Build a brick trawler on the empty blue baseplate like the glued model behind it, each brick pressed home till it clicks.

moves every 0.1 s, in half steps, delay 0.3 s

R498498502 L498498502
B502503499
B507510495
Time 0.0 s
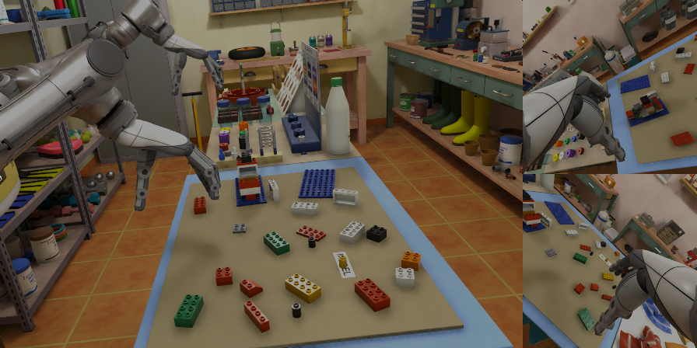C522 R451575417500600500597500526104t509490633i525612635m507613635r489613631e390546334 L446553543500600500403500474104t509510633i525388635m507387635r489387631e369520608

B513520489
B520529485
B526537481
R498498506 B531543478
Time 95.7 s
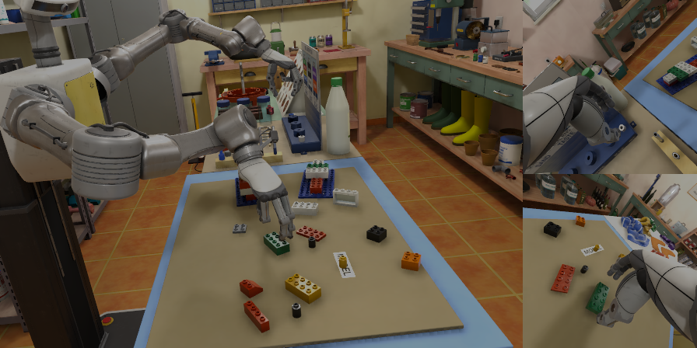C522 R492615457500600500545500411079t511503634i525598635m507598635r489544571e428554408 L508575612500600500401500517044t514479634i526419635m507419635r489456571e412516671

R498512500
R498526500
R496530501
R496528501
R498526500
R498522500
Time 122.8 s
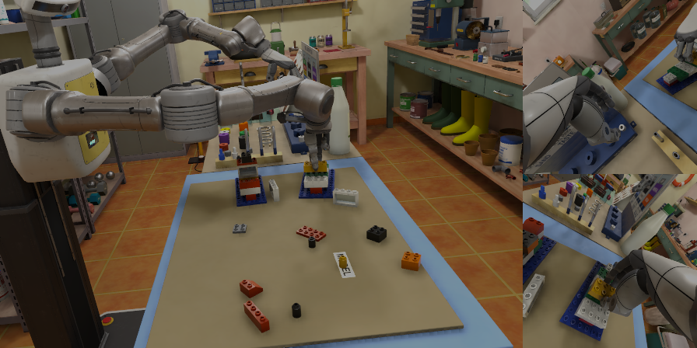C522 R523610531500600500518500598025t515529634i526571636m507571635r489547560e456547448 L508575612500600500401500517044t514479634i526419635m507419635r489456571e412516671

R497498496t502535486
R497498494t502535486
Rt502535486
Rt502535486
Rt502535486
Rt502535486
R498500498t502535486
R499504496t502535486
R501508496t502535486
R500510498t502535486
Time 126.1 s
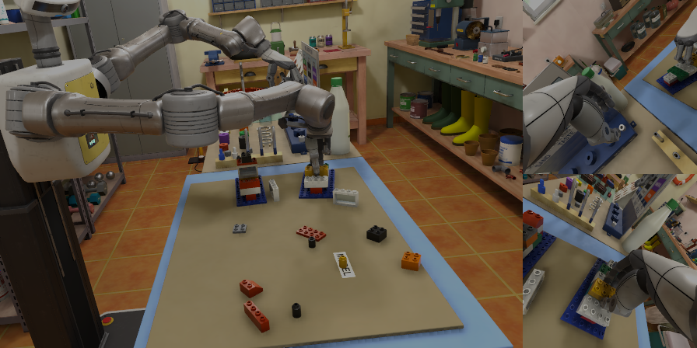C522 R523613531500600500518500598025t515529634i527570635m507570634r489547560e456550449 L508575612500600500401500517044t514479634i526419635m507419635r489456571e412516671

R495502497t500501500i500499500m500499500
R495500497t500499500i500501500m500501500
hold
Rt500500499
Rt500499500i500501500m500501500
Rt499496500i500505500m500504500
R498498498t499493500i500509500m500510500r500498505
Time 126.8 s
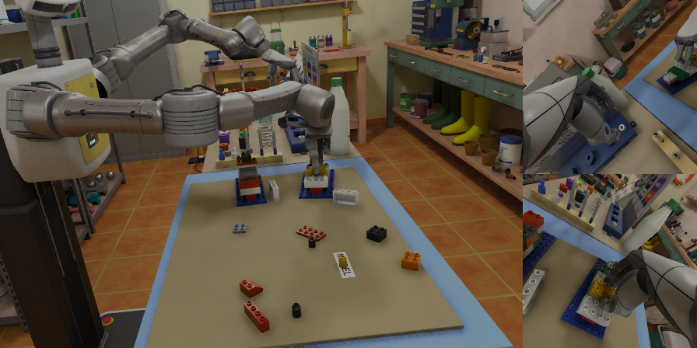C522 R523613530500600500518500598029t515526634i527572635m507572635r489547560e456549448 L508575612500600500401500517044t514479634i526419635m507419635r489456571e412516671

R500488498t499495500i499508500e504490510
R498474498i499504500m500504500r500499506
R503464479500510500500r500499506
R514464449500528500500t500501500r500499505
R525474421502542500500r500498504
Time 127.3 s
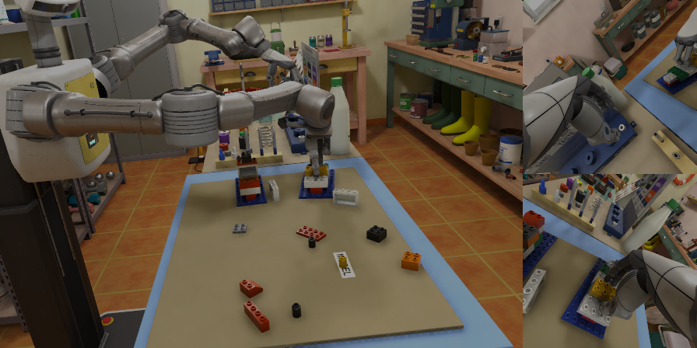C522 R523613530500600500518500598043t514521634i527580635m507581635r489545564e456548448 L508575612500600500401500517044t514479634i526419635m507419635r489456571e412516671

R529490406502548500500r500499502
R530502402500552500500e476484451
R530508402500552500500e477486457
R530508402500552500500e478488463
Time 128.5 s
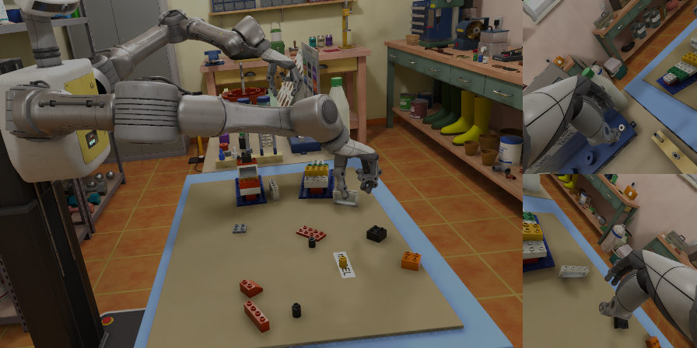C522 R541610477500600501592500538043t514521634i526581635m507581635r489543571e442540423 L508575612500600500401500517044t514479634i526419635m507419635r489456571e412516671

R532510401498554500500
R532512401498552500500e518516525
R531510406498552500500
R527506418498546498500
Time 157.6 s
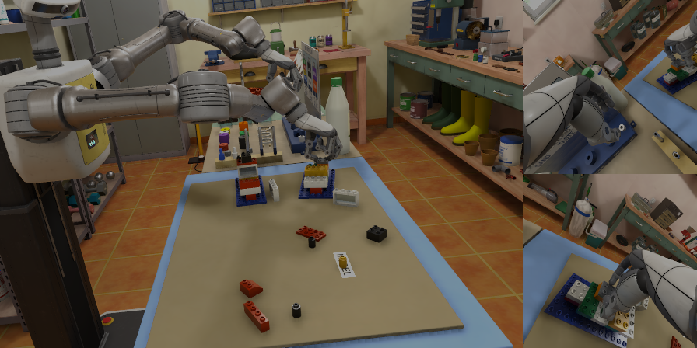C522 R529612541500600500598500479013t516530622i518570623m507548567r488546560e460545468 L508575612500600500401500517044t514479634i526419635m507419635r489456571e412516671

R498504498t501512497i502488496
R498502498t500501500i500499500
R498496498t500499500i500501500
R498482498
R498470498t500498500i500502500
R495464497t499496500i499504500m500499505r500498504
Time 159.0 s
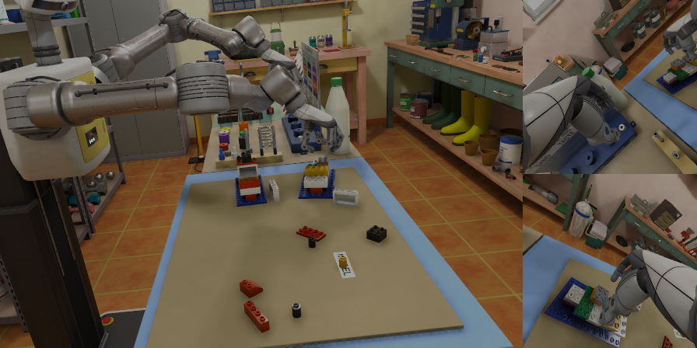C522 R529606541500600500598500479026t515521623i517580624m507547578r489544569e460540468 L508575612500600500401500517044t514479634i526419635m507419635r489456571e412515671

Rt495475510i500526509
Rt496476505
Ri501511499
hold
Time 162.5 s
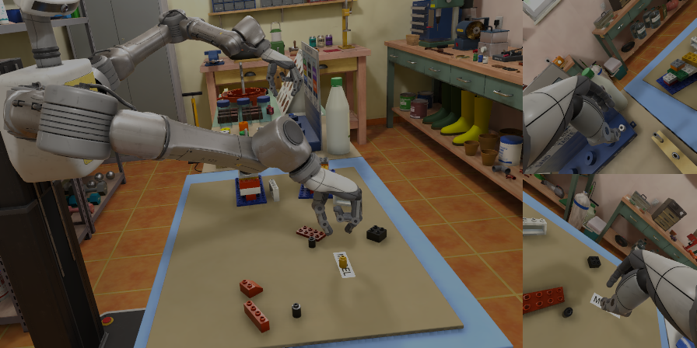C522 R525614441500600500600500503007t516533632i517565633m507547579r489544570e422536403 L508575611500600500401500517044t514479634i526419635m507419635r489456571e412516671

hold
hold
hold
hold
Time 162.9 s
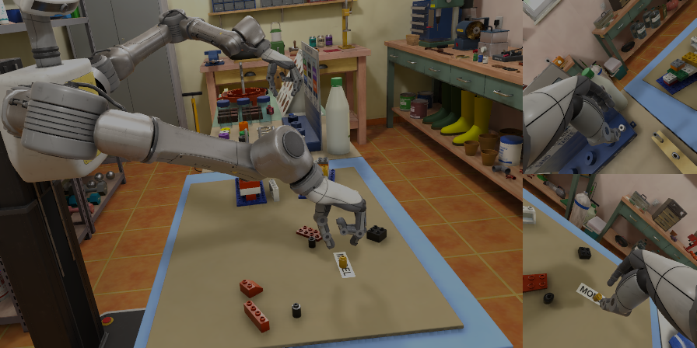C522 R524615433500600501600500505017t515528634i516574635m507547580r489543571e419535401 L508575611500600500401500517044t514479634i526419635m507419635r489456571e412516671

hold
R499498504
hold
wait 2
R496510503
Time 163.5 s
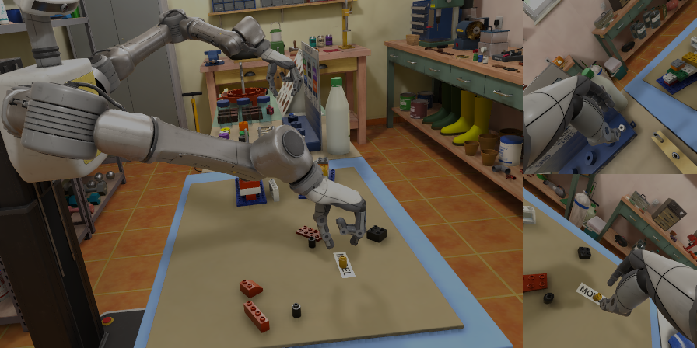C522 R524614434500600501600500505017t515527634i516574635m507547580r489543571e420535401 L508575611500600500401500517044t514479634i526419635m507419635r489456571e412516671

R496524503
R498530500
R498530500
R498526502
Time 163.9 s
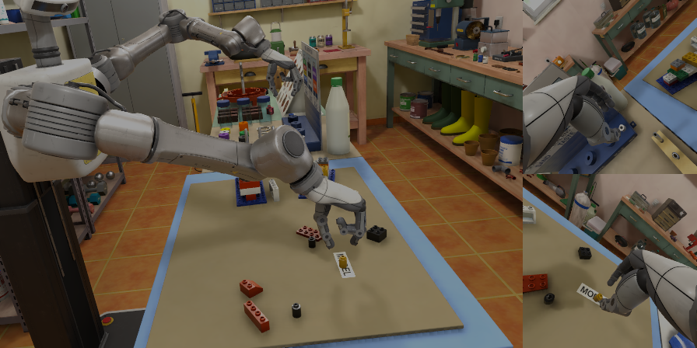C522 R524615434500600500600500505017t515527634i516574635m507547580r489543571e420536401 L508575611500600500401500517044t514479634i526419635m507419635r489456571e412516671

R498522500
R498512500
hold
hold
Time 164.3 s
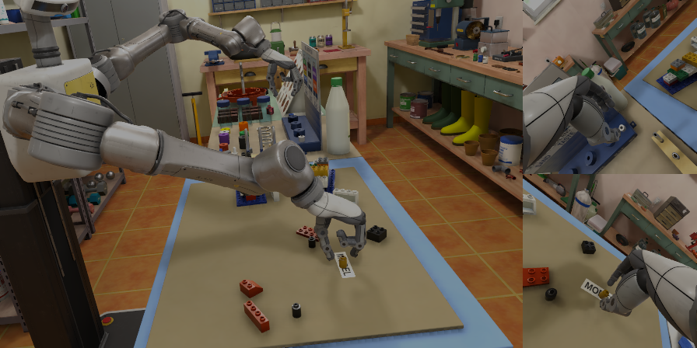C522 R524622434500600500600500505017t515527634i516574635m507547580r489543571e421540402 L508575611500600500401500517044t514479634i526419635m507419635r489456571e412516671

hold
Rt501505500i500498501
R498500500t501509500i500495501
Rt502511500i501491500
Rt501505500
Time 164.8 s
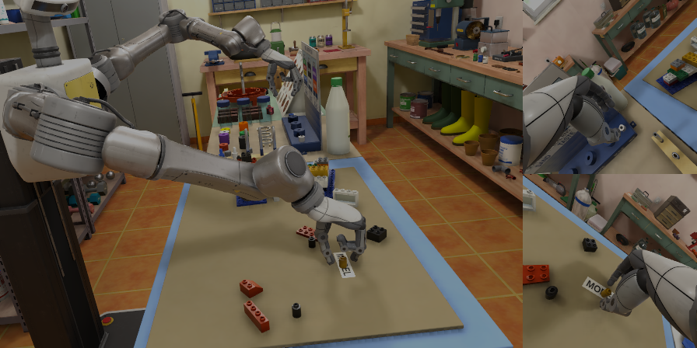C522 R524624434500600500600500505017t515527634i516574635m507547580r489543571e421541402 L508575611500600500401500517044t514479634i526419635m507419635r489456571e412516671

Rt501504500i501493500
Rt500502499i500497499
Rt501508497i501493497m500500498r500500498
R496494503t501513495i501488495m500500496r500500497
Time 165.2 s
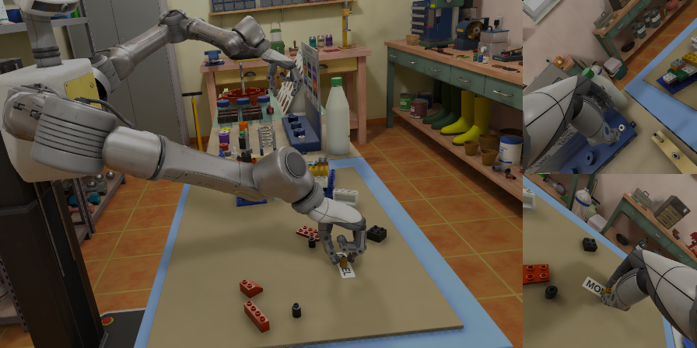C522 R524624434500600500600500505004t516537635i517567636m507547580r489543571e421541402 L508575611500600500401500517044t514479634i526419635m507419635r489456571e412516671

R497478507t501514495i502487496r500500497
R497462517t501513496i502488496m500500497r500500497
R495460543498492500500t501513496m500500497r500500497
R495464570498484500500t501513496m500500497r500500497e519480517
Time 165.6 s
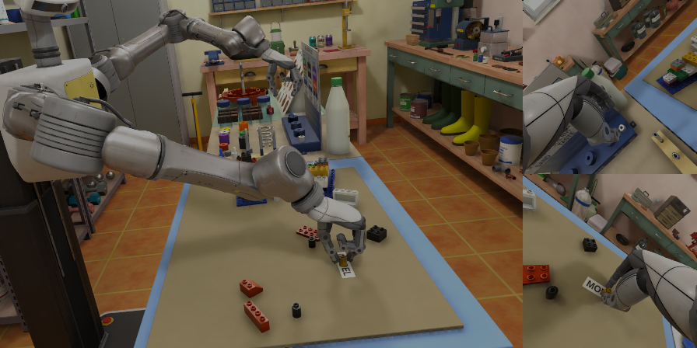C522 R524624434500600501600500505002t516538634i517565635m507548578r489543570e421541402 L508575611500600500401500517044t514479634i526419635m507419635r489456571e412516671

R494474588500480500500t501513496m500500497r500500497
R494480598500478500500t501513496m500500497r500501497
R493482603500478500500t501513496m500500497r500501497
R492482601500480500500t501513496m500500497r500501497
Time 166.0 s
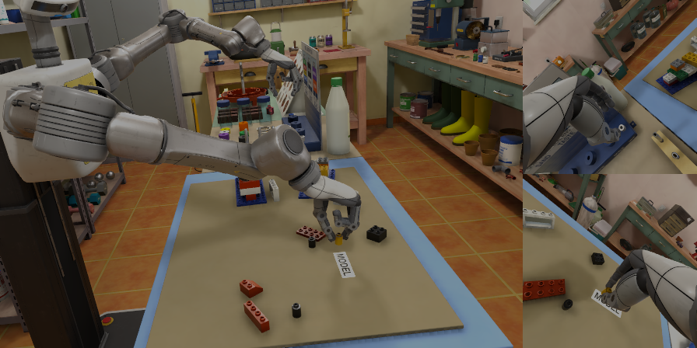C522 R524616445500600500599500512002t517538634i517565635m507548574r489543566e422537403 L508575611500600500401500517044t514479634i526419635m507419635r489456571e412516671

R493482603502480500500t501513496m500500497r500501498e541494538
R492482601502478500500t501513496m500501497
R492480601500478500500t501513496r500502499
R494482600500478500500t501512496
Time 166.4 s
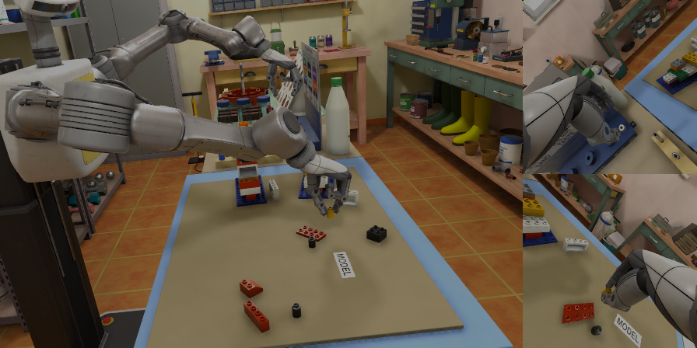C522 R523612468500600500596500528002t517538634i517565635m507548570r489545562e428536408 L508575611500600500401500517044t514479634i526419635m507419635r489456571e412516671

R494482600500478500500t501512496
R492482599500480500500t501512496e541494552
R492480599502480500500t501513496e539492554
R492482599502478500500t501513496e540494560
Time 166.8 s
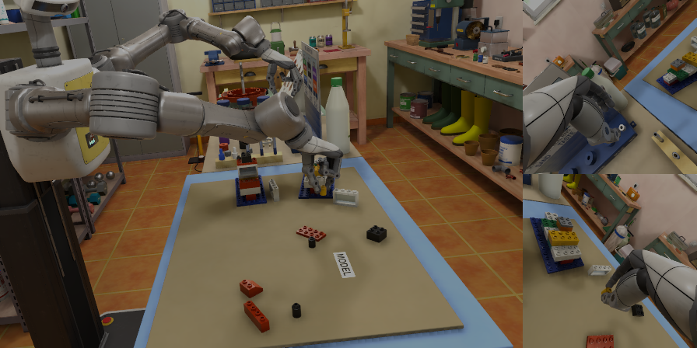C522 R522609490500600500590500544002t517538634i517565635m507549568r489547560e437535417 L508575612500600500401500517044t514479634i526419635m507419635r489456571e412516671

R493482594500478500500t501512496e536494559
R493484592500480500500t500512496i502487496e535494561
R494486598502480500500t500512496
R493492605502478500500t500512496
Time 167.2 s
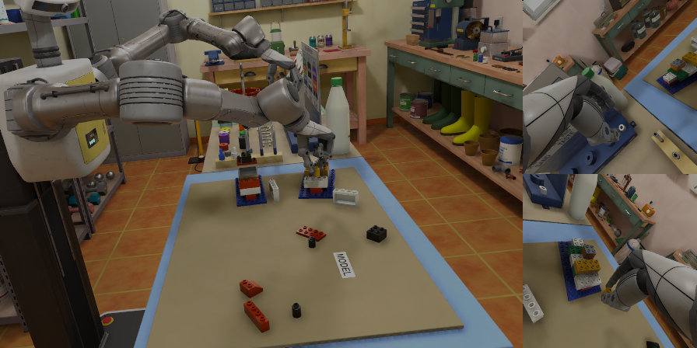C522 R521605512500600500581500558002t517538634i517565635m507549568r489547560e445533428 L508575612500600500401500517044t514479634i526419635m507419635r489456571e412516671

R493504603500480500500t500512496
R493518590500482500500t500512496
R495528558502488498500t500512496e518522548
R496532523502494498500t500512496
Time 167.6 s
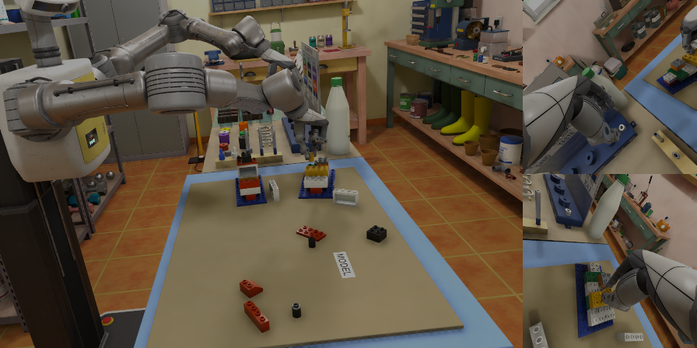C522 R520603535500600500571500570002t517538634i517565635m507549568r489547560e452532442 L508575612500600500401500517044t514479634i526419635m507419635r489456571e412516671

R496522503t500512496
Rt500512496
Rt500512496
Rt500512496
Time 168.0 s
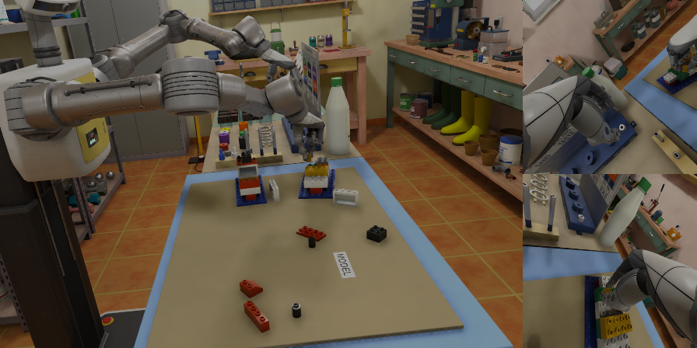C522 R519610546500600500565501576002t517538634i517565635m507549568r489547560e457536453 L508575612500600500401500517044t514479634i526419635m507419635r489456571e412515671

Rt500512496
Rt500512496
Rt500512496
Rt500512496
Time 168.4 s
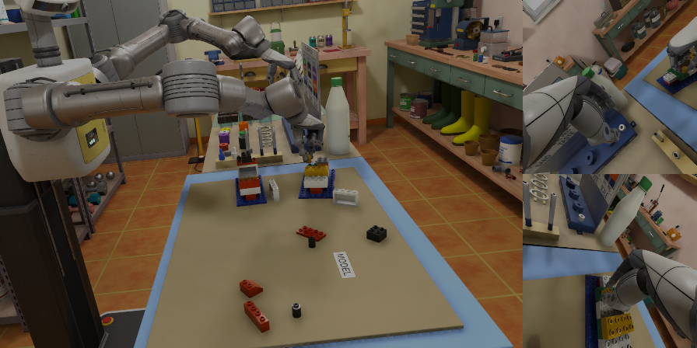C522 R519610546500600500565500576002t517538634i517565635m507549568r489547560e457537453 L508575612500600500401500517044t514479634i526419635m507419635r489456571e412515671

Rt500512496
Rt500512496
R497498496t500512496
Rt500512496
R497498496t500512496
Rt500512496
Rt500512496
Rt500512496
R497500496t500512496
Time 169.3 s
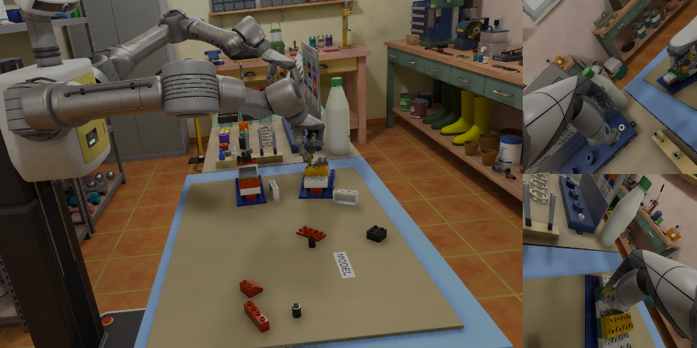C522 R519610545500600500565500576002t517538634i517565635m507549568r489547560e457537453 L508575612500600500401500517044t514479634i526419635m507419635r489456571e412515671

R497506494t500512496
R497510494t500512496
R497512494t500512496
R497508496t500512496
Rt500512496
Rt500512496
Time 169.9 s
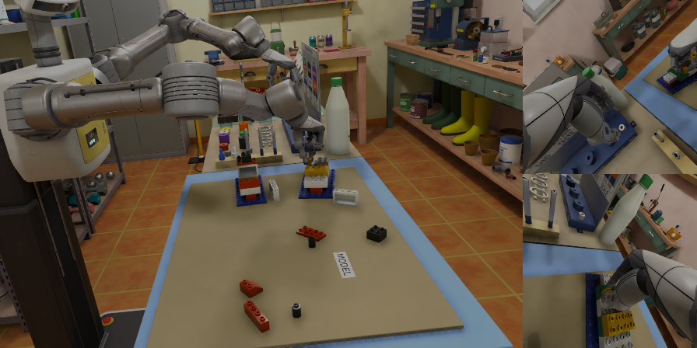C522 R519612545500600500565500576002t517538634i517565635m507549568r489547560e457538452 L508575612500600500401500517044t514479634i526419635m507419635r489456571e412515671

Rt500512496
Rt500512496
R498500498t500512496
Rt500512496
Rt500513496
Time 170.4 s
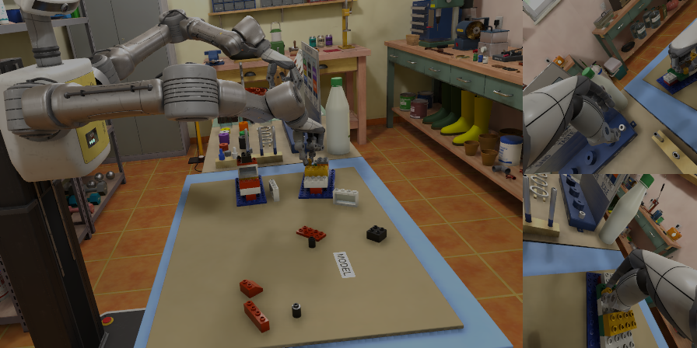C522 R519612545500600500565500576002t517538634i517564635m507549568r489547560e457539452 L508575612500600500401500517044t514479634i526419635m507419635r489456571e412515671

R498500500t500513496
R500500502t500513496
Rt500513496
R498500498t500512496
Rt500512496
Rt500512496
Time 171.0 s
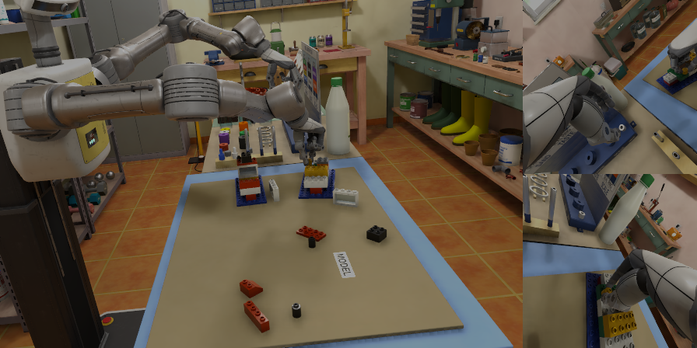C522 R520613545500600500565500576002t517538634i517564635m507549568r489547560e457539453 L508575612500600500401500517044t514479634i526419635m507419635r489456571e412515671

Rt499512496
Rt499512496
R498502498t499512496
R498506498t499512496
R497508496t499512496
R497508496t499512496
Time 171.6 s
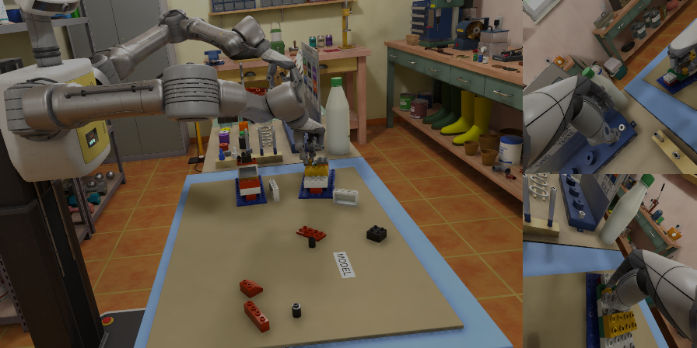C522 R519613545500600500565500576002t517538634i517564635m507549568r489547560e457539453 L508575612500600500401500517044t514479634i526419635m507419635r489456571e412515671

R498508498t499512496
Rt499512496
Rt499512496
R498508498t499513496
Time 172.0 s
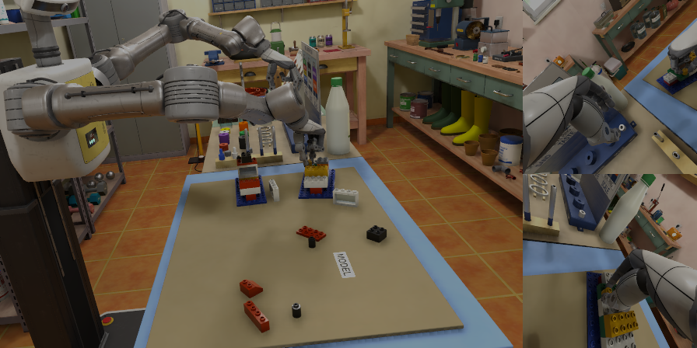C522 R519614545500600500565500576002t517538634i517564635m507549568r489547560e457540453 L508575612500600500401500517044t514479634i526419635m507419635r489456571e412515671

R497506496t499513496
R497502496t499512497
R498500498t499513496
Rt499513496
Rt500513496
Rt499513496
Rt499513496
Rt500507498i501494498
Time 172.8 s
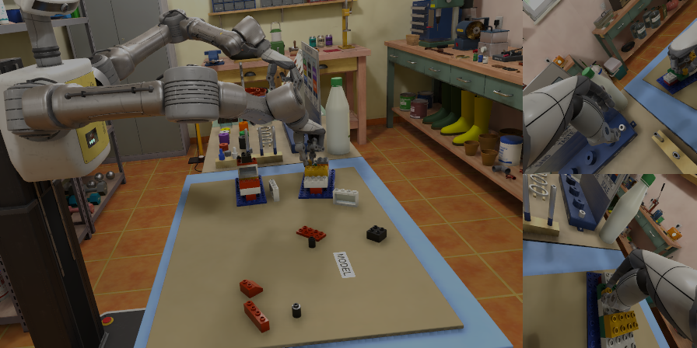C522 R519614545500600500565500576002t516538634i517564635m507549568r489547560e457540453 L508575612500600500401500517044t514479634i526419635m507419635r489456571e412516671

R497500496t500501500i500500501
Rt500499500i500501500
R498500498
Rt500499500i500500499
Rt500499500i500501500
Rt499494500i499505500m500500501
Rt498490500i499510500m500501504r500498505
Rt499492500i500508500m500498507r500497507
Ri500504500m500498508r500497507
Rm500499506r500499506
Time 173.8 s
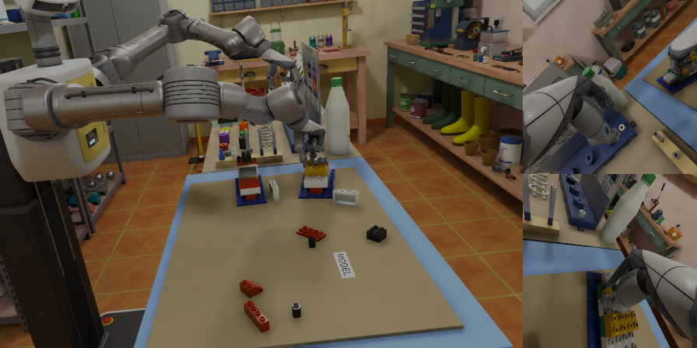C522 R519614545500600500565500576010t516533634i517569635m507549568r489547561e457540453 L508575612500600500401500517044t514479634i526419635m507419635r489456571e412515671

Rm500500502
Rm499500502
Rm499500502r500500501
hold
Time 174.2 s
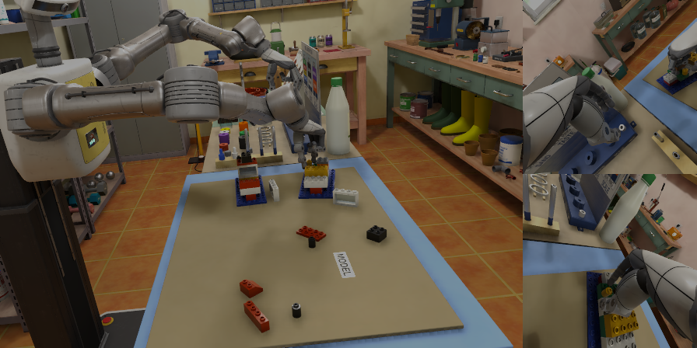C522 R519614545500600500565500576018t515527634i516575635m507547577r489543569e457540453 L508575612500600500401500517044t514479634i526419635m507419635r489456571e412515671

Rm500500502
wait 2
R497486496
R497468496
R494458475
R487462433e479468449
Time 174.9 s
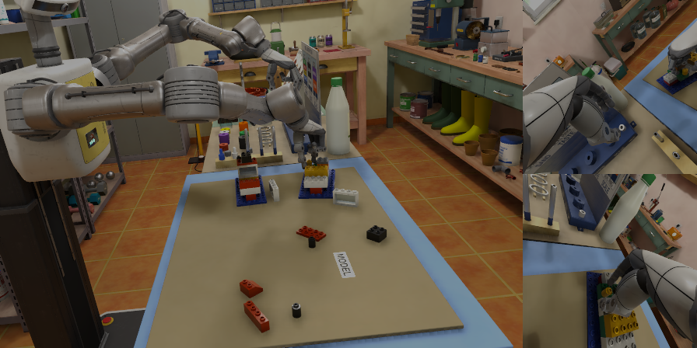C522 R519614545500600500565500576018t515526634i516575635m507547580r489543571e457540453 L508575612500600500401500517044t514479634i526419635m507419635r489456571e412515671

R484474403e470470430
R483490397
R483502399
R483506397
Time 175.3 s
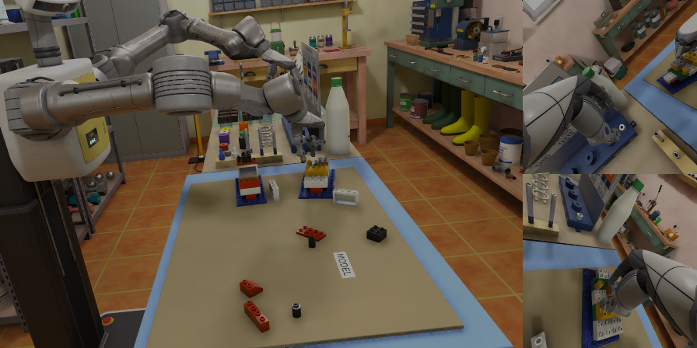C522 R518606535501600500565500576018t515526634i516575635m507547580r489543571e454534446 L508575612500600500401500517044t514479634i526419635m507419635r489456571e412515671

R483508395
R482508393e455492439
R482506393e454486445
R482508393
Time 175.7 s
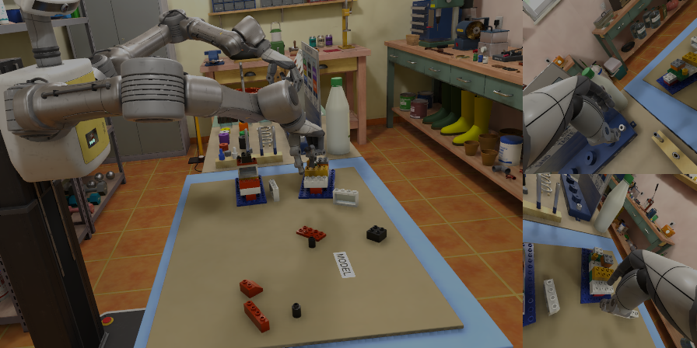C522 R515606513501600500565499576018t515526634i516575635m507547580r489543571e445532429 L508575612500600500401500517044t514479634i526419635m507419635r489456571e412516671

R482508393
R482508393498498500500
R483506395
R483506395
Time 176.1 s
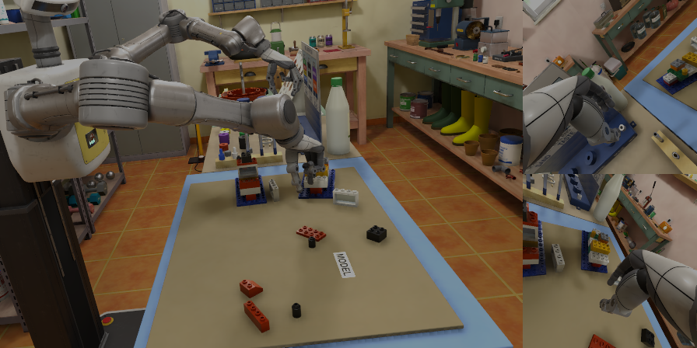C522 R511608489500600500565499576018t515526634i516575635m507547580r489543571e434530415 L508575612500600500401500517044t514479634i526419635m507419635r489456571e412516671

R483506395e458498468
R482508393
R484506393
R483506395
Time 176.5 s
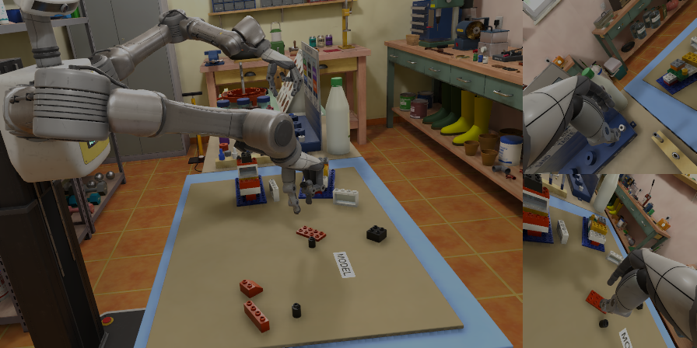C522 R508610466501600500565500576018t515526634i516575635m507547580r489543571e422530404 L508575611500600500401500517044t514479634i526419635m507419635r489456571e412516671

R483508395
R483508395e475510484
R483506395e478506488
R483506395e486510490
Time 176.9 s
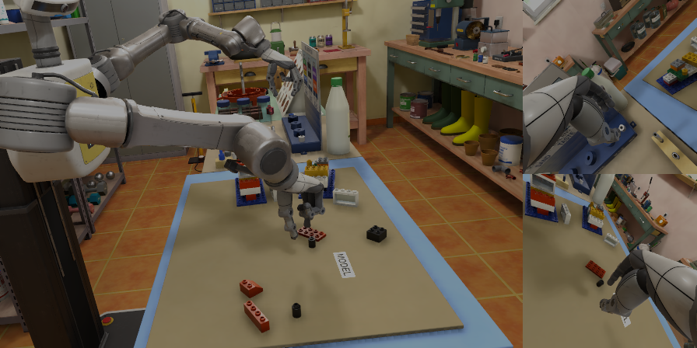C522 R504612442500600500565499576018t515526634i516575635m507547580r489543571e412531397 L508575611500600500401500517044t514479634i526419635m507419635r489456571e412516671

R483506395e488514492
R483506397e495514495
R485504409498498500500
R488504431
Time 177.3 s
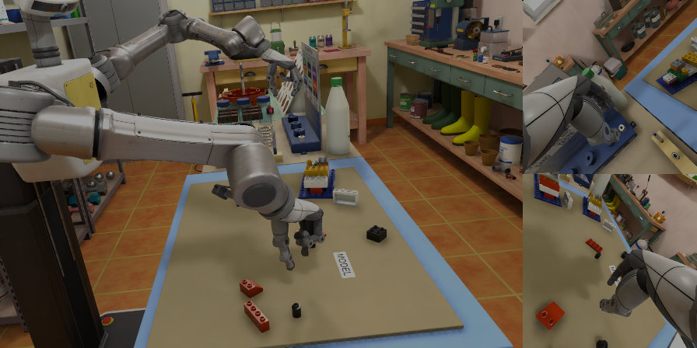C522 R501614419500600500564499576018t515526634i516575635m507547580r489543571e405532393 L508575611500600500401500517044t514479634i526419635m507419635r489456571e412516671

R493502459
R496498487
hold
hold
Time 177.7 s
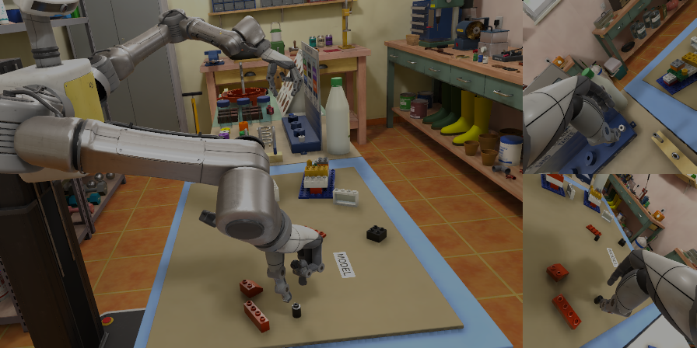C522 R498615401500600500564500577018t515526634i516575635m507547580r489543571e403535392 L508574611500600500401500517044t514479634i526419635m507419635r489456571e412516671

R498498502
hold
hold
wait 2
R499496504
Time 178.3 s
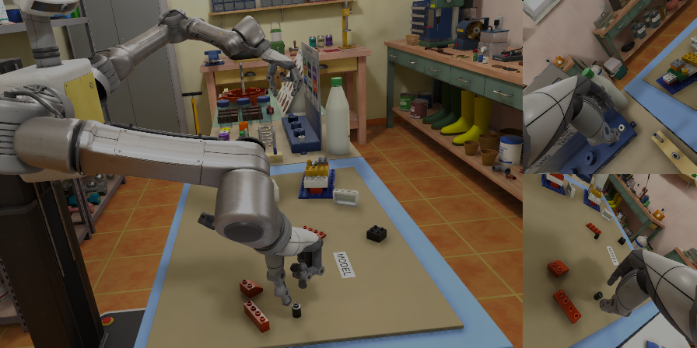C522 R498615400500600500564500577018t515526634i516575635m507547580r489543571e403536392 L508575611500600500401500517044t514479634i526419635m507419635r489456571e412516671

R499496506
hold
hold
R498510502
R498524502
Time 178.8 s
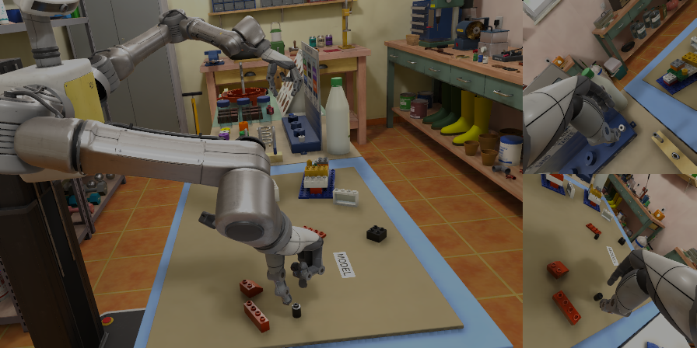C522 R498615400500600500564500577018t515526634i516575635m507547580r489543571e403535392 L508575611500600500401500517044t514479634i526419635m507419635r489456571e412516671

R498530502
R498528500
R498526500
R498522502500500500500
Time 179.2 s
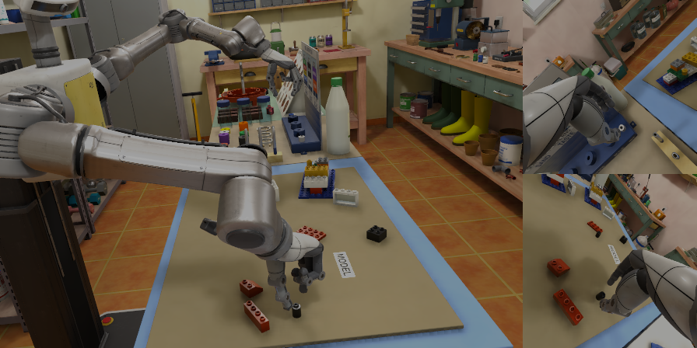C522 R498619400500600500564500577018t515526634i516575635m507547580r489543571e404537392 L508575611500600500401500517044t514479634i526419635m507419635r489456571e412516671

R496510503
hold
hold
hold
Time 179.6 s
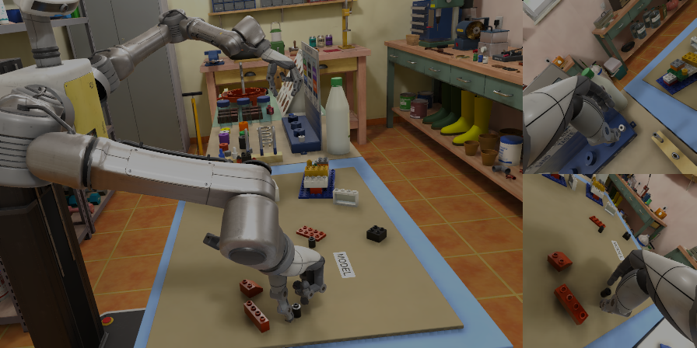C522 R498625400500600500564500577018t515526634i516575635m507547580r489543571e406540392 L508575611500600500401500517044t514479634i526419635m507419635r489456571e412516671

R498500502t501503500i500498500
Rt501507500i500494500
Rt501510500i500491500
Rt502510500i501489500
Rt500502499i500497499
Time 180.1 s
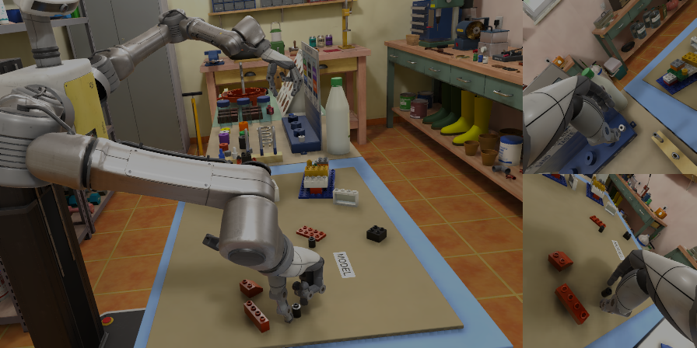C522 R498625400500600500564500577018t515527634i516575635m507547580r489543571e406540392 L508575611500600500401500517044t514479634i526419635m507419635r489456571e412516671

Rt501507498i501493498m500500498r500500498
R498498500t501512496i502489496m500500496r500500497
R498494502t501513496i502488496r500500497
R500476510t501512496m500500497r500500497
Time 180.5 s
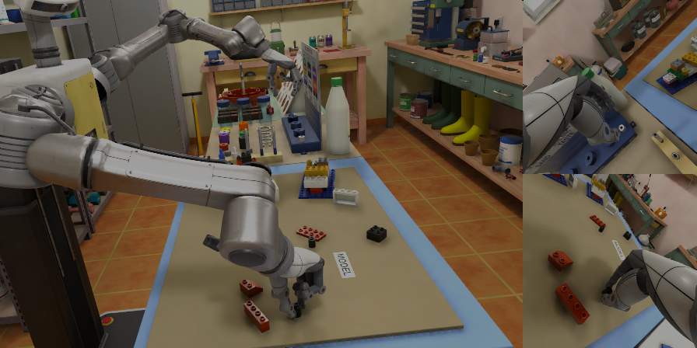C522 R498625400500600500564500577004t516536634i517566636m507547580r489543571e406540392 L508575611500600500401500517044t514479634i526419635m507419635r489456571e412516671

R502458522t501512496m500500497r500500497
R504460550t501511496m500500497r500500497e501476504
R509470578t500511497m500500497r500501497e507478507
R512478597t501511497m500500497r500501497e516484510
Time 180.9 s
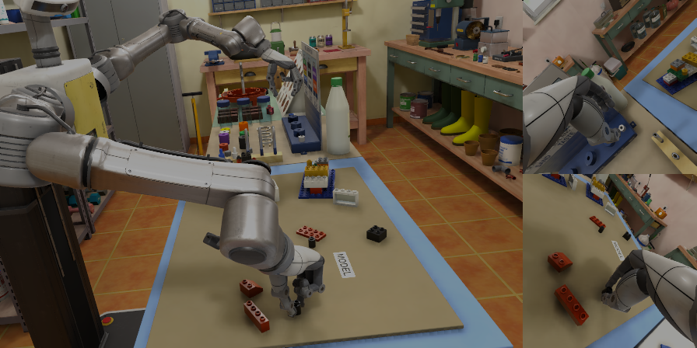C522 R498624401500600500564500577002t517538633i518564635m507547576r489543567e405540392 L508575611500600500401500517044t514479634i526419635m507419635r489456571e412516671

R513482605t501511497m500500497r500501497e520484513
R512484608t501512496m500500497
R512484608t501512496m500500497r500501498
R512486609t501512496m500501498
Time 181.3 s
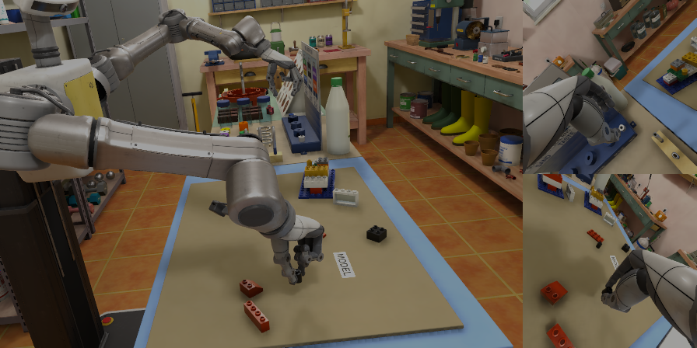C522 R501617416500600500564500577002t516538634i518564635m507547572r489544563e406534393 L508575611500600500401500517044t514479634i526419635m507419635r489456571e412516671

R514484609t501512496m500501498r500502499e541490526
R514484607502502500500t501511496e543486529
R512484608t501511496
R512486608t501511496
